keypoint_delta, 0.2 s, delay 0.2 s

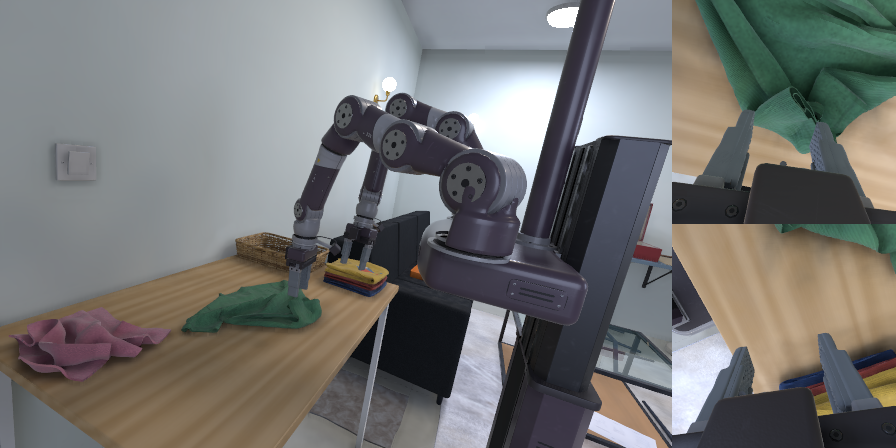R 103 320 1005, -10 99 -14, -80 0 60, 60. L -54 367 854, 0 100 0, 33 0 94, 53. Base. Camera 463, 3 19 98, 99 -14 0

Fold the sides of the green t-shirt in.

R494501501497499498500499501 L492545504500501501501501500
